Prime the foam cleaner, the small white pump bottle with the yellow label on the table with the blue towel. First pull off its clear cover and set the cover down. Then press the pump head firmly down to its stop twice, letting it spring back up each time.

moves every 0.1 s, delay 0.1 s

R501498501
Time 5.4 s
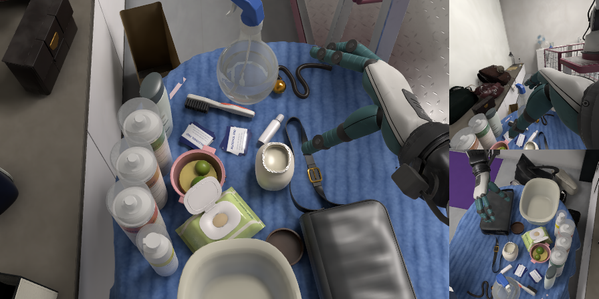C567 R530633321431567528513474596096t515488623i521606624m504606625r487607622e569524324

Rm500498500
Ri498500500m500481499r500489501
Ri496500500m500456485r500458494
Ri495500500m502446462r502437467
Rm502461457r503451448
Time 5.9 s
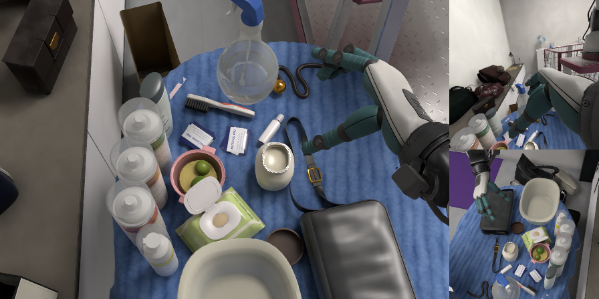C567 R530633321431567528513474596080t515488623i517606624m504560608r488560612e569524324

Ri498500500m502484470r502480459
Rr501497481
Rm500499494r500499493
Rt500501500i500499500m500500496r500500495
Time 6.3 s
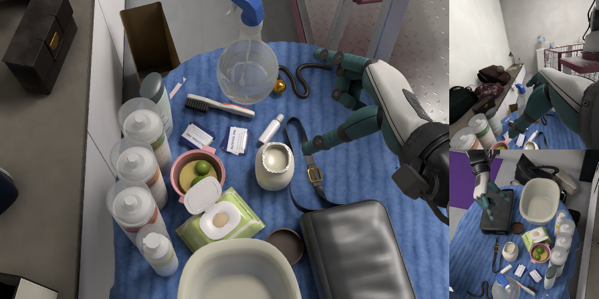C567 R530633321431567528513474596072t515488623i515605624m506544577r490539570e569524324

R499501497499500500500t500512501i500489501
R496504491498501501500t500515501i500487501r500501498
R491508483497501501500t500508502i500492502m500500499
R488512476496502501500t500520501i500479501m500500497r500500497
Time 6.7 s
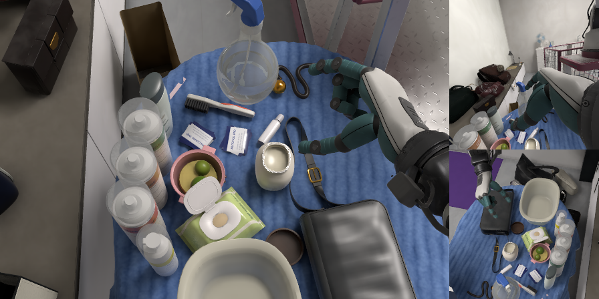C567 R528635317431567527515477596053t515501625i515593626m506544574r490540566e568527322

R484517470494503501500t500508500i500491500m500500499r500500499
R482521465492504502500t501521498i501480498m500500498r500500498
R480524462490504503500t500494499i500507499m500500502r500500502
R480524462490504503500t499490500i499511500
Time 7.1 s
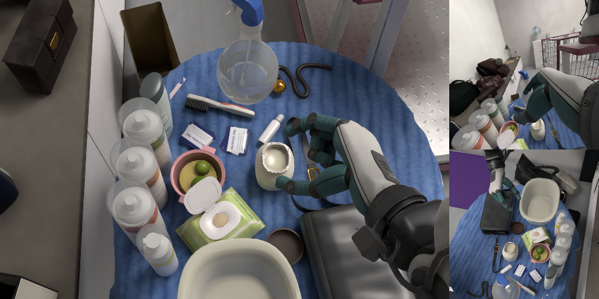C567 R520644302431568524521487597028t516517625i516576626m506544573r490540564e565538317

R478526463489504503500i499513500
R478527465489504502500
R478529467490504502500t500499499
R478532470491504502500
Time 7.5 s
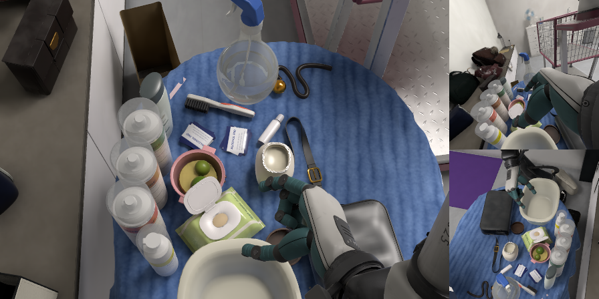C567 R511656286430569519528502596047t515505625i515589626m506544574r490540566e561554312

R480533476492503502500
R481533483494502502500
R486527491496500501500
R490521497
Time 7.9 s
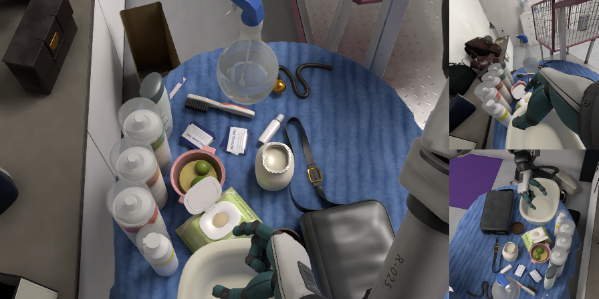C567 R503670278430569516531510595047t515505624i515589626m506544574r490540566e559571309

R495511500
R498504501
hold
hold
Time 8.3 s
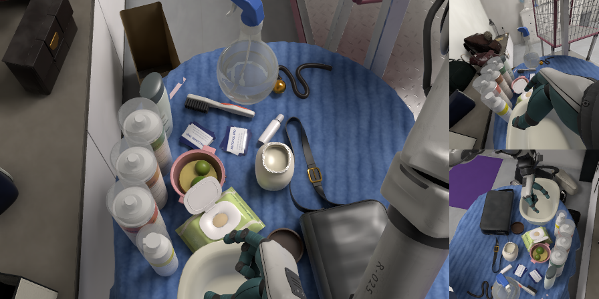C567 R501674278429569515530511595047t515505624i515589626m506544574r490540566e558574309

hold
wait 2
R502496502
hold
hold
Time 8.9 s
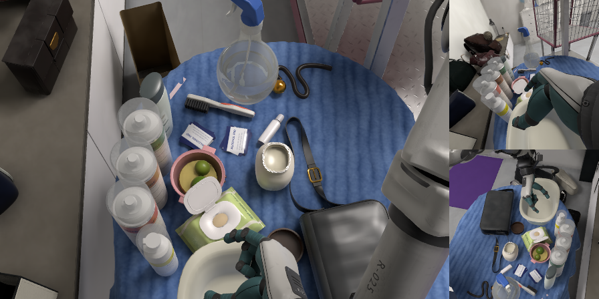C567 R502673278429569515530511595047t515505624i515589626m506544574r490540566e558573309

hold
hold
R494502503t500502500i500498500
R486506506t500506500i500496500m500500499r500500499
R477512510t500501500i500499500m500499500
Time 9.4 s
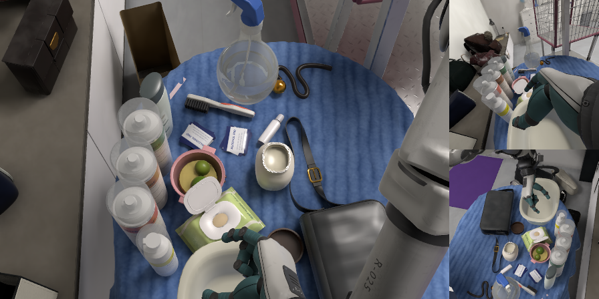C567 R499675279430569515530510595044t515507624i515587626m506544574r490540566e557575309

R472515512500500501500
R470516513i500501500
R473513511r500500501
R475511510m500501500
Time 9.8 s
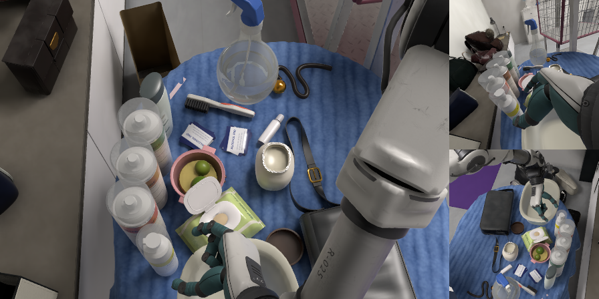C567 R487682284429569515530510595044t515506624i515587626m506543574r490540566e552584312

R478510509
R485507506
R489504505
R494501503
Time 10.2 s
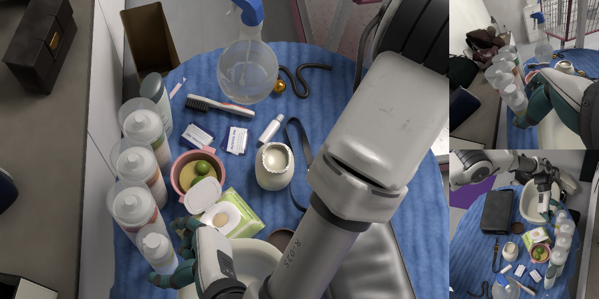C567 R480686286429569515530510595044t515506624i515587626m506544574r490540566e550591314

R498499502
hold
hold
Rt500506500i500496500
R499498500
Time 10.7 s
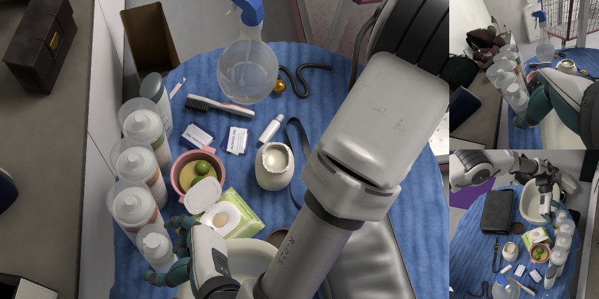C567 R479686287429569515530511595043t515507624i515586626m506544574r490540566e550591314

Ri500496500
Rt500504500i500496500
Rt500504500i500495500
Ri500495500
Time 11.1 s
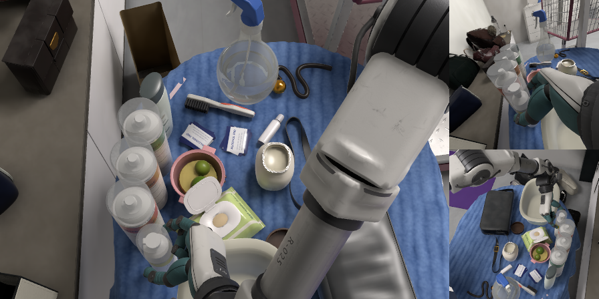C567 R478686286429569515530511595033t515514624i515580626m506544574r490540566e549592314

Rt500503500i500495500
Rt500503500i500495500
Rt500504500i500494500
Rt500504501i500494500
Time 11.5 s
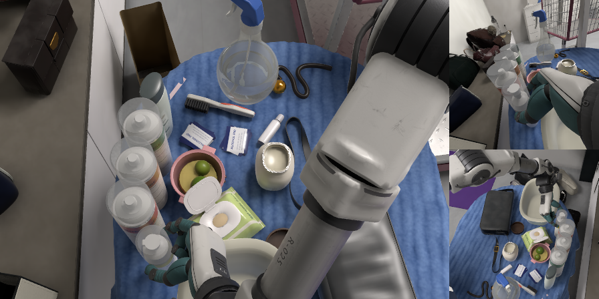C567 R478686286429569515530511595027t515517624i515575626m506544574r490540566e550592314

Rt500502500i500496499
Rt501513498i501487497m500500498r500500498
Rt502525494i503476493m500500497r500500497
Rt504534490i505468489m500500497r500500497
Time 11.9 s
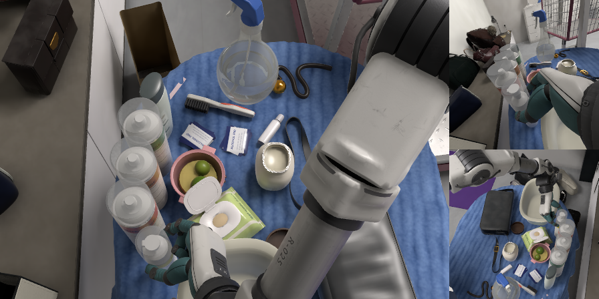C567 R478686286429569515530510595024t514519624i515573625m506544573r490540565e550592314

R501497501i505468489m500500497r500500497
R501498501498501500500t504532489i504466487m500500497r500500497
R501499501496501501500t504531490i501465487m500500497r500500497e494494504
R501499502494500502500m500500497r500500497
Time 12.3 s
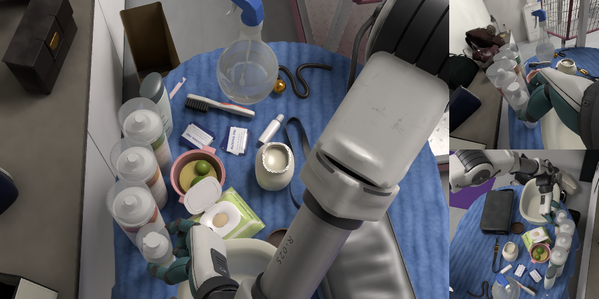C567 R479686286429569514531513594021t514522624i516573625m506544569r490540561e549591315

R501499502493499503500m500500497r500501497
R501499502494500502500
Rt506531490m500500497r500501498
hold
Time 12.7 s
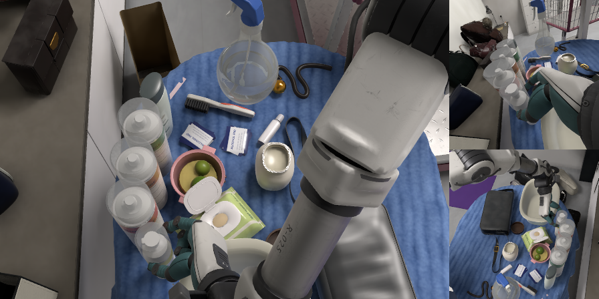C567 R478687287427568509530521593021t513522624i522572626m506544565r490541558e547586316

Rt508531490i498465486m500501498r500501498
hold
R501498500499500500500t509531489m500501499r500501499
R501499500497500501500t509532489i501466487r500501500
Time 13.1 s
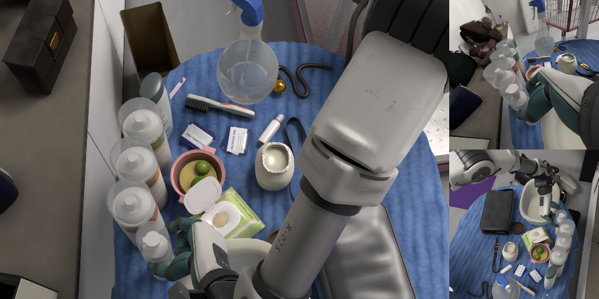C567 R479687287427568509531521593022t515521624i518572626m506545563r490542556e547585316

R501499501495500502500
R500499502495500502500
R500498502496500501500t504526492i495473490m500500499
Rt505517496i492481494r500501499
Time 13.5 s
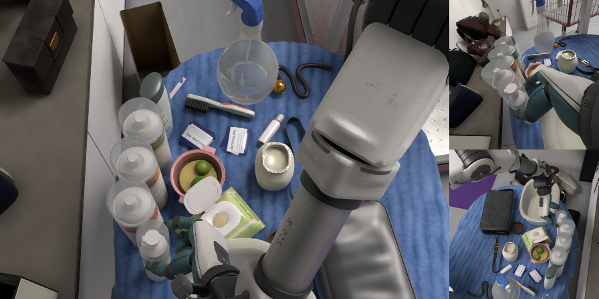C567 R478687287426567505530527592022t516521624i523571626m506545563r490543556e546582317

Ri494482495
Rt506520495i500480494
Rt502517496i501484496
Rt500509499i501492499
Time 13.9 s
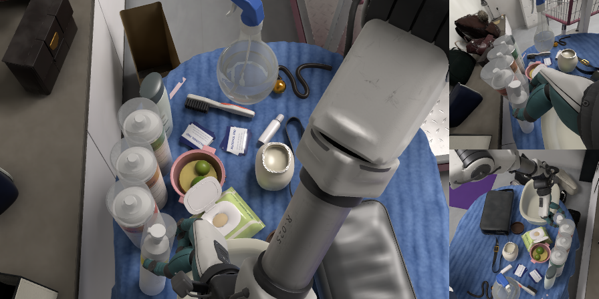C567 R479687287426567505530527591023t522521624i514571625m506545562r490544555e546582317

Rt498500500i501500500
Rt498498500i501502500
Rt499496500i501504500
Rt498490500i500510500m500499503r500499503
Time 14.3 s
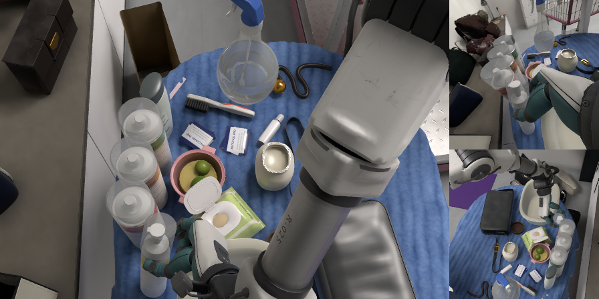C567 R479687287426567504530527591027t520518624i515574625m506545562r490544555e546582317

Rt497488500i500513500m500498507r500499505
Rt496492500i500509500m500499508r500499505
Rm500500506r500499505
Rm500500505r500499505
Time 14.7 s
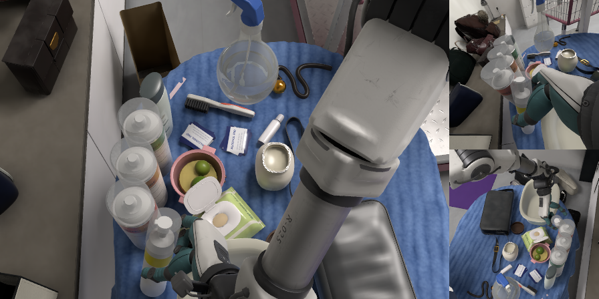C567 R479687287426567504530527591043t516507624i515586625m506544570r490542561e546582317

Rt499500500r500498504
Rr500498503
Rm500500502
R500495501
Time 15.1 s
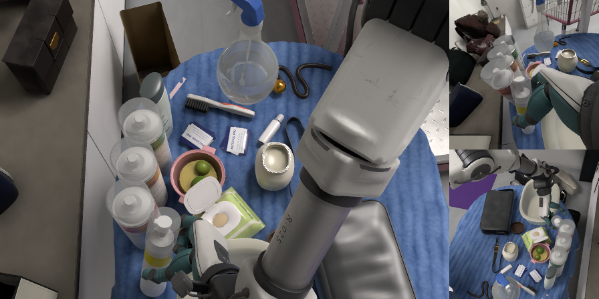C567 R479687287426567504530527591043t516507624i515587625m506543574r490540565e546582317

R500489500502499498500
R500483500505499495500
R499479500508499494500
R499479500508499494500
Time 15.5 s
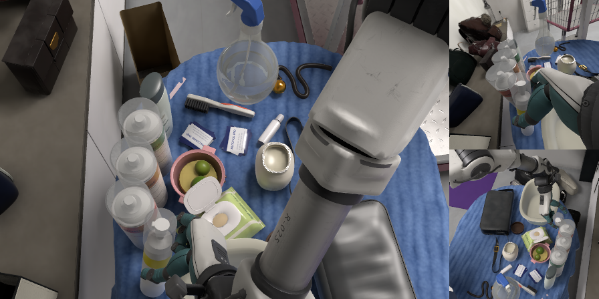C567 R478682286430571508530519593043t516507624i515587625m506543575r490540566e546580317

R500481500507499495500
R500486501504500496500
R500493501502500498500
hold
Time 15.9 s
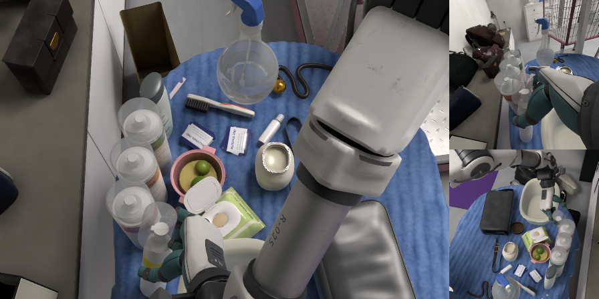C567 R478677287434574513531511595043t516507624i515587625m506543575r490540566e546580317

hold
hold
R500502500499500501500
R499506499498500501500
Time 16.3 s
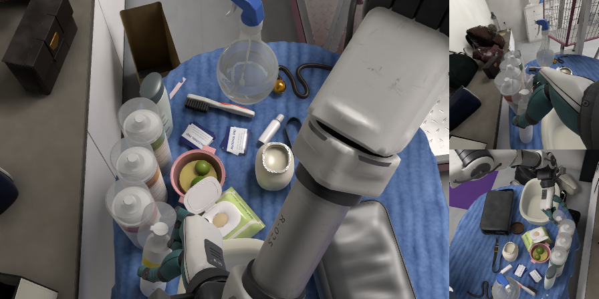C567 R478677286434574512530511595043t516507624i515587625m506543575r490540566e546581317

R498511498496501500500
R498514497495502500500
R498516497495502500500
R498515497495501500500
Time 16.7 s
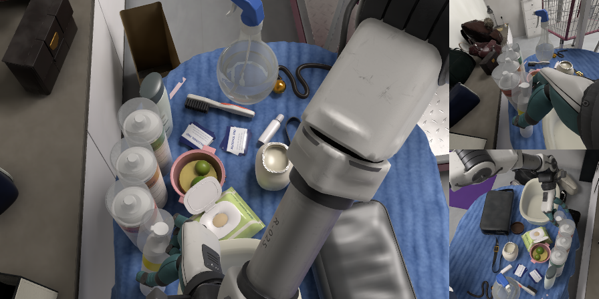C567 R477684285434574510532517593043t515507624i515587625m506543575r490540566e546586317

R498512498496501500500
R499509498497500501500
R500504499498500501500
hold
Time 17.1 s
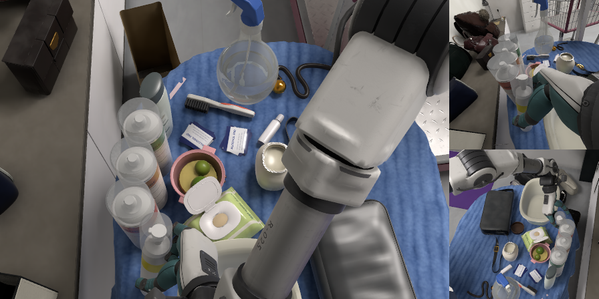C567 R476688283433574507533521592043t515507624i515587625m506543575r490540566e546590317

hold
R500498501
hold
hold
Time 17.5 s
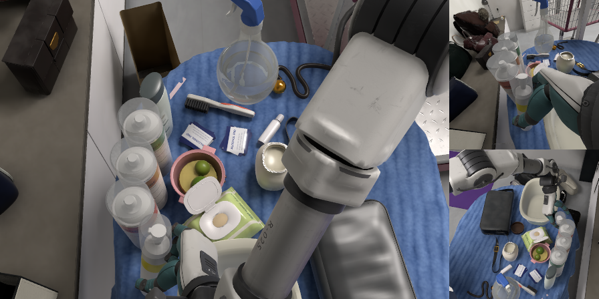C567 R476688283433574507533521592043t515507624i515587625m506543575r490540566e546590317

hold
Rt500504500i500495500
hold
Rt500504500i500495500
Rt500504500i500495500
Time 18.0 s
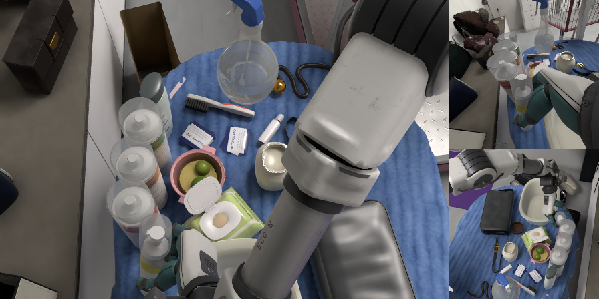C567 R476688284433574507533521592038t516510624i515583625m506543575r490540566e546590317

R501498501i500495500
Rt500503500i500495500
Rt500504500i500495500
Ri500495500
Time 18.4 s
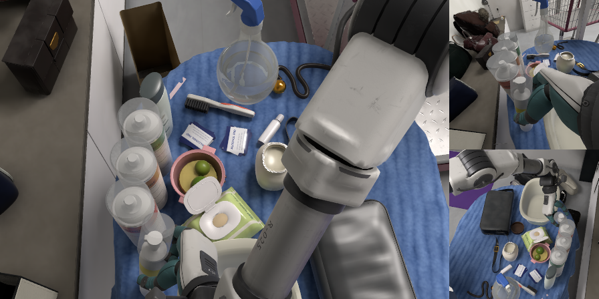C567 R476688284433574507533521592031t515514624i515577626m506543575r490540566e546590317

Rt500504500i500495500
Rt500504500i500494500
Rt500504500i500494500
Ri500496499m500500499
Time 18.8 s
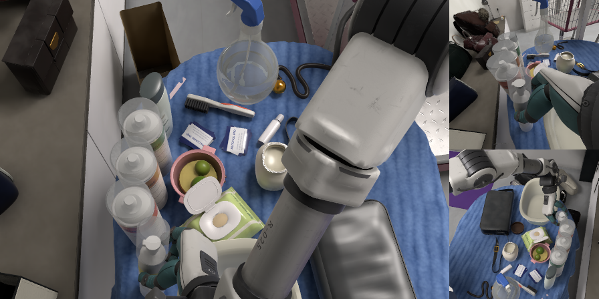C567 R476688284433574507533521592025t515517625i515572626m506543575r490540566e546590317

Rt500509499i501491498m500500497r500501498
Rt501515497i502487496r500500497
Rt501515497m500500497r500500497
Rt501516497i502485497m500500497r500500497
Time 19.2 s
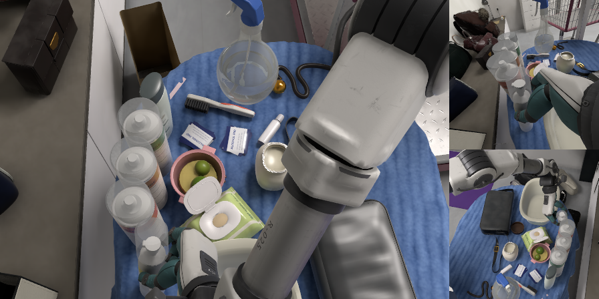C567 R476688283433574507533521592024t515519624i516571625m506543572r490540563e546590317

Ri501485497m500500497r500500497
Rm500500497r500500497
hold
Rm500500497r500501497
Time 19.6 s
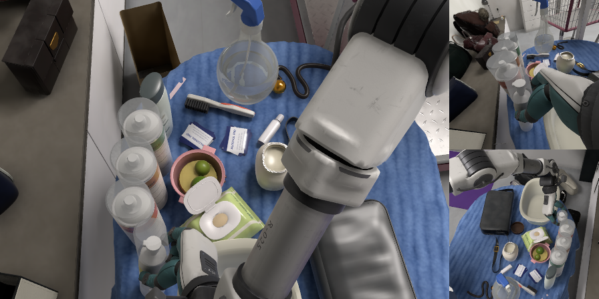C567 R476688284433574507533521592023t515519624i515571625m506543568r490540560e546590317

hold
Rm500500497r500501498
R501497501
R501495501501500499500m500501498r500501499
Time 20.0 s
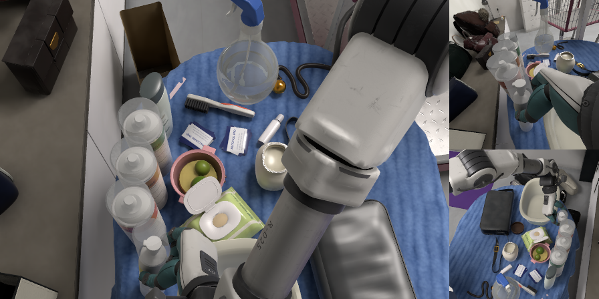C567 R476688284433574507533521592023t515519624i515571625m506543565r490542557e546590317

R501493501503500498500
R502493501505500497500
R502493502508500497500
R503495503510500496500
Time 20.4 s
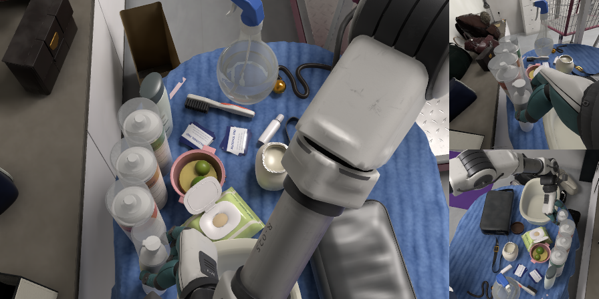C567 R477687284436576511534515593024t515519624i515571625m506544563r490542556e547594317

R504497503510500495500
R504498501509500495500
R505501501508499496500e512550504
R506503501505499498500e507539507
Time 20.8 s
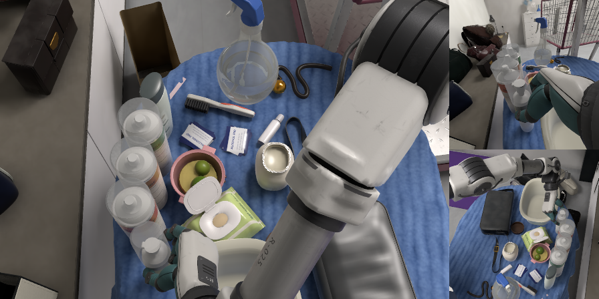C567 R478686284441578521534499594024t515519624i515571625m506544563r490542556e551610317

R502500505e501524508
R499497504501500501500e499512505
R499497504
R501498501
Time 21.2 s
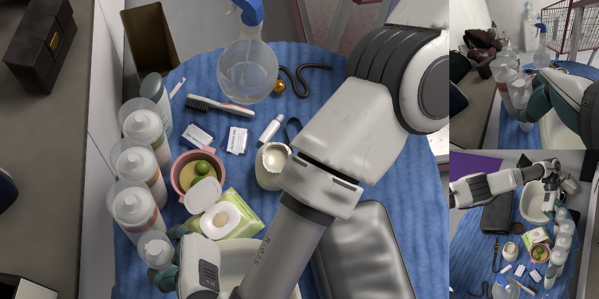C567 R478688285442578524534495594024t515519624i515571625m506544563r490542556e550616319

hold
hold
hold
hold
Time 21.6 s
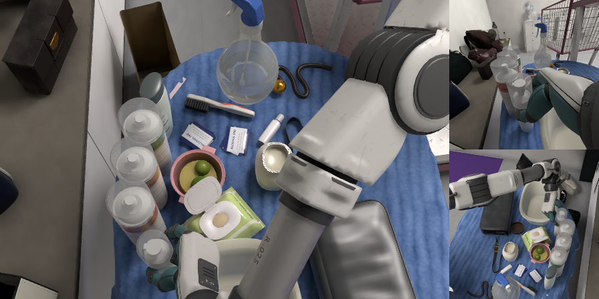C567 R478688285442578524533495594024t515519624i515571625m506544563r490543556e551616319

hold
R501498502t501511498i502489498r500501500
Rt500503500i500497500r500501500
Rt500499500i500501500r500499500
Rt500497500i500503500r500499500
Rt500495500i500506500m500500501
Rt500486500i500516500m500499505r500499505
Rt500490500i500513500m500500506
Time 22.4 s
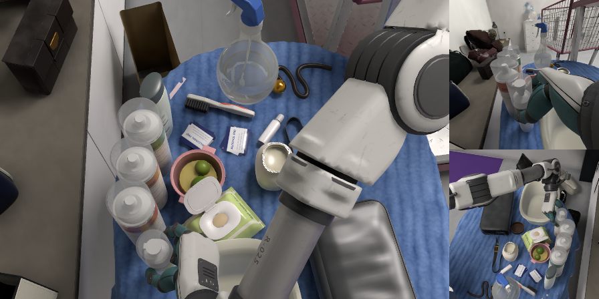C567 R478688285442578524533495594032t515514625i514577626m506544564r490542556e551616319

Rm500500506r500499505
Ri500501500m500500506r500499505
Rr500499504
Rr500500503
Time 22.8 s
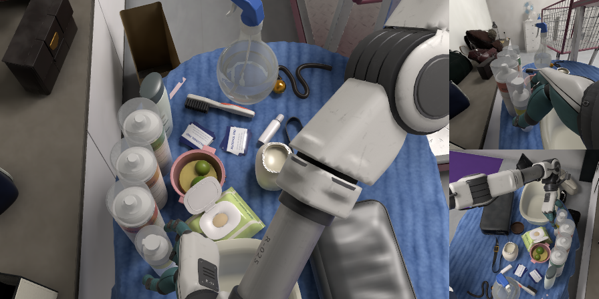C567 R478688285442578524533495594045t515506624i514588626m506544572r490540564e551616319

Rt500501500m500500501
Rr500500501
hold
R501496501499501500500
R501491500498501502500
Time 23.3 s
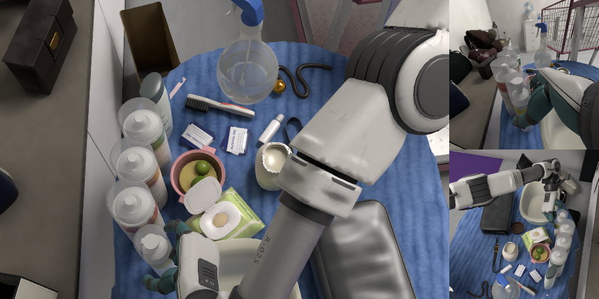C567 R478688285442578524534496594044t515506624i514587626m506544574r490540566e551617319

R501485500496500503500
R500480501494500505500
R502478501493501506500
R503479501494501505500
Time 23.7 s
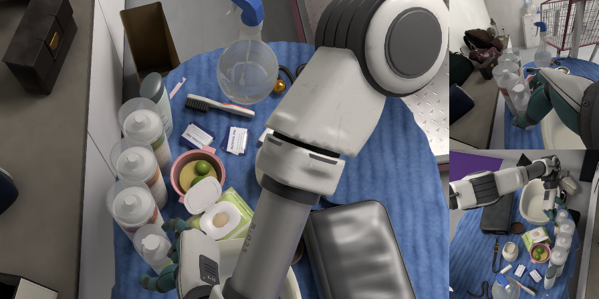C567 R478681285437575519534505594044t515506624i514587626m506544574r490540566e539602325

R501482502495501504500
R501490501
hold
hold
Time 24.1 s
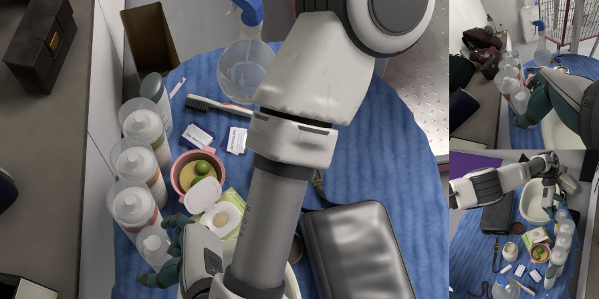C567 R478677285435574516535510593044t515506624i514587626m506544574r490540566e535595328

Ri500501500
R501497503499499500500t500504500i500497500
R501497505
Rt500504500
Rt500504500i500497500
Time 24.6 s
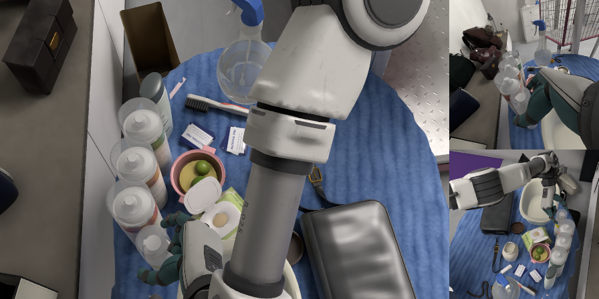C567 R478677286434574515534511593040t515509624i514585626m506544574r490540566e534594330

R500498501t500504500
Ri500497500
Rt500503500i500497500
R501497501t500503500i500496500
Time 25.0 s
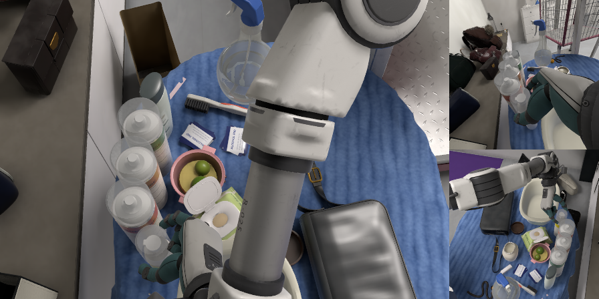C567 R478677286434574515534511593034t515513624i515582626m506544574r490540566e534594330

R501493501t500503500i500495500
R501488501t500504500i500494500
R501482501t500504500i500494500
R500476501t501501500i501497500
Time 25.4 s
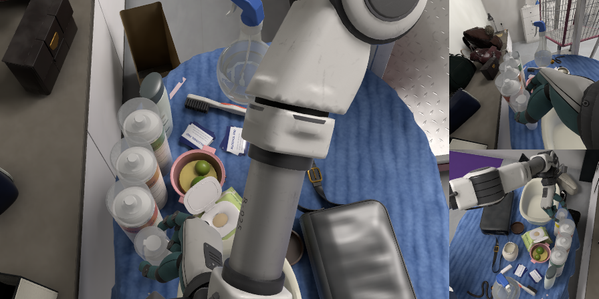C567 R478674286434574515534511593029t515516624i514577626m506544574r490540566e533590330

R500469501t501505499i501493499m500500499r500500499e495482506
R501464501t501510499i501489498m500500497r500500497e496477505
R501464501t500512498i501488497e500472501
R501468501t500513498i501487498m500500497r500500497
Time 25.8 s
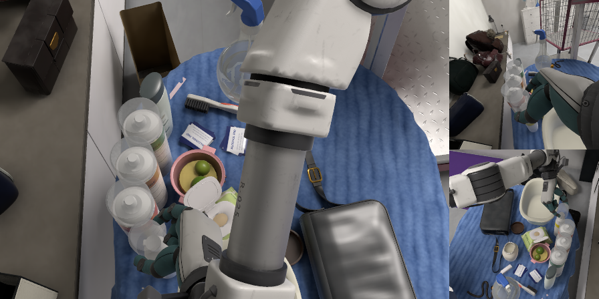C567 R478662286434574515534511594028t515517624i515575626m506544572r490540564e531580332

R501480501m500500497r500500497
Rm500500497
Rm500500497r500500497
hold
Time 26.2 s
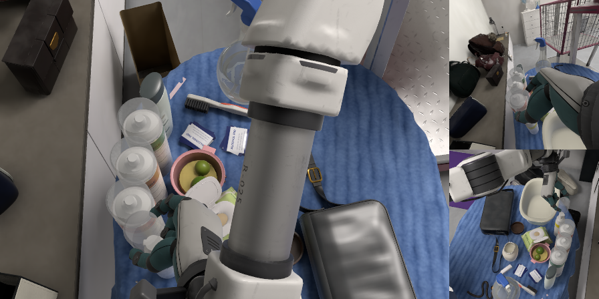C567 R478655286435574515534511593027t515517624i515575626m506544568r490540561e531576333

R502498502m500500497r500501497
R508499505500499500500
R515500509500498500500m500500497r500501498
R525500515500496500500e496478510
